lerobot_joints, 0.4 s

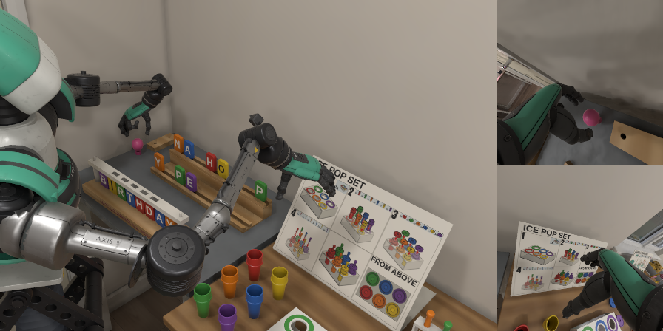R joints 78 27 -68 87 42 -75 60, 622 -52 309, 13 11 -99, 99 -4 12, 96, tips 15 -12 123, 21 106 124, 4 106 125, -13 107 122, -28 104 102. L joints 40 67 -43 40 55 -103 137, 261 717 95, -1 0 -100, 99 -17 -1, 58, tips 15 -10 124, 24 -83 125, 6 -83 126, -10 -40 66, -22 -39 60. Torso joints 346. Base. Camera 243 -942 993, 22 81 -54, 97 -25 2
{"right_j1.pos": 77.8, "right_j2.pos": 27.1, "right_j3.pos": -67.8, "right_j4.pos": 86.6, "right_j5.pos": 42.1, "right_j6.pos": -75.1, "right_j7.pos": 59.8, "right_grip.pos": 100, "right_thumb_x.pos": 15.0, "right_thumb_y.pos": -12.0, "right_thumb_z.pos": 123.1, "right_index_x.pos": 21.1, "right_index_y.pos": 105.6, "right_index_z.pos": 124.2, "right_middle_x.pos": 4.0, "right_middle_y.pos": 106.3, "right_middle_z.pos": 125.3, "right_ring_x.pos": -12.5, "right_ring_y.pos": 106.7, "right_ring_z.pos": 121.6, "right_little_x.pos": -28.1, "right_little_y.pos": 104.4, "right_little_z.pos": 102.2, "left_j1.pos": 39.9, "left_j2.pos": 67.5, "left_j3.pos": -42.5, "left_j4.pos": 39.8, "left_j5.pos": 55.0, "left_j6.pos": -102.6, "left_j7.pos": 136.6, "left_grip.pos": 60, "left_thumb_x.pos": 15.1, "left_thumb_y.pos": -10.4, "left_thumb_z.pos": 124.5, "left_index_x.pos": 23.9, "left_index_y.pos": -83.4, "left_index_z.pos": 125.5, "left_middle_x.pos": 6.5, "left_middle_y.pos": -83.4, "left_middle_z.pos": 125.6, "left_ring_x.pos": -10.0, "left_ring_y.pos": -39.8, "left_ring_z.pos": 65.9, "left_little_x.pos": -21.5, "left_little_y.pos": -39.0, "left_little_z.pos": 59.9, "t1.pos": 346.1, "forward.pos": 0.0, "left.pos": 0.0, "turn_left.pos": 0.0}

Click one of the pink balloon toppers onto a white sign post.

{"right_j1.pos": 77.8, "right_j2.pos": 27.0, "right_j3.pos": -67.8, "right_j4.pos": 86.5, "right_j5.pos": 42.1, "right_j6.pos": -75.1, "right_j7.pos": 59.8, "right_grip.pos": 100, "right_thumb_x.pos": 14.9, "right_thumb_y.pos": -12.0, "right_thumb_z.pos": 123.1, "right_index_x.pos": 21.1, "right_index_y.pos": 105.6, "right_index_z.pos": 124.3, "right_middle_x.pos": 3.9, "right_middle_y.pos": 106.3, "right_middle_z.pos": 125.3, "right_ring_x.pos": -12.6, "right_ring_y.pos": 106.7, "right_ring_z.pos": 121.6, "right_little_x.pos": -28.2, "right_little_y.pos": 104.3, "right_little_z.pos": 102.2, "left_j1.pos": 38.9, "left_j2.pos": 66.2, "left_j3.pos": -42.5, "left_j4.pos": 38.0, "left_j5.pos": 54.8, "left_j6.pos": -100.6, "left_j7.pos": 136.4, "left_grip.pos": 60, "left_thumb_x.pos": 15.5, "left_thumb_y.pos": -10.7, "left_thumb_z.pos": 124.4, "left_index_x.pos": 23.8, "left_index_y.pos": -83.6, "left_index_z.pos": 125.5, "left_middle_x.pos": 6.5, "left_middle_y.pos": -83.6, "left_middle_z.pos": 125.6, "left_ring_x.pos": -10.0, "left_ring_y.pos": -39.9, "left_ring_z.pos": 66.1, "left_little_x.pos": -20.9, "left_little_y.pos": -39.0, "left_little_z.pos": 59.1, "t1.pos": 346.1, "forward.pos": 0.0, "left.pos": -0.1, "turn_left.pos": 0.0}
